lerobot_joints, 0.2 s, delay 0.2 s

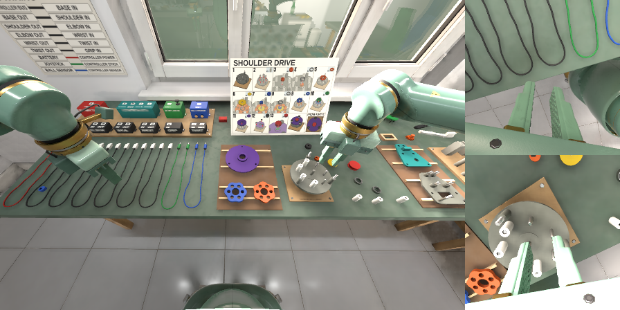R joints 111 61 -99 113 -121 102 38, 494 -291 120, -1 0 -100, -31 -95 0, 25. L joints 107 73 -86 130 -125 114 -11, 416 304 158, 0 0 -100, -52 -85 0, 20. Torso joints 188. Base. Head 0 51. Camera 212 0 494, 63 0 -78, 0 -100 0
{"right_j1.pos": 110.6, "right_j2.pos": 60.7, "right_j3.pos": -99.0, "right_j4.pos": 112.7, "right_j5.pos": -121.1, "right_j6.pos": 102.2, "right_j7.pos": 38.4, "right_grip.pos": 23, "left_j1.pos": 106.5, "left_j2.pos": 72.7, "left_j3.pos": -86.2, "left_j4.pos": 130.3, "left_j5.pos": -124.9, "left_j6.pos": 114.5, "left_j7.pos": -11.5, "left_grip.pos": 18, "t1.pos": 188.2, "forward.pos": 0.0, "left.pos": 0.0, "turn_left.pos": 0.0, "pan.pos": 0.0, "tilt.pos": 51.0}

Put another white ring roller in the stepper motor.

{"right_j1.pos": 112.3, "right_j2.pos": 77.6, "right_j3.pos": -100.4, "right_j4.pos": 119.7, "right_j5.pos": -123.1, "right_j6.pos": 104.2, "right_j7.pos": 27.6, "right_grip.pos": 23, "left_j1.pos": 106.5, "left_j2.pos": 72.6, "left_j3.pos": -86.3, "left_j4.pos": 130.3, "left_j5.pos": -124.9, "left_j6.pos": 114.5, "left_j7.pos": -11.5, "left_grip.pos": 18, "t1.pos": 188.2, "forward.pos": -0.1, "left.pos": 0.3, "turn_left.pos": 0.0, "pan.pos": 0.0, "tilt.pos": 51.0}
